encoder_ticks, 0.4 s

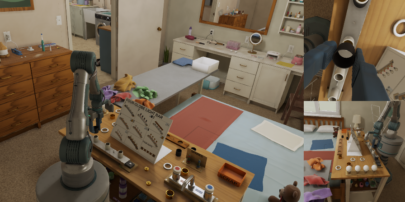R joints -38 24 122 0 33 127, 385 274 930, 0 0 -100, 100 1 0, 36. Torso joints 187. Base. Camera -487 -788 1863, 72 52 -46, 62 -78 7
1620,2327,3433,2050,2429,3495,36,187,0,0,2048

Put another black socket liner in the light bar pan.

1620,2338,3433,2050,2419,3495,30,187,0,0,2048
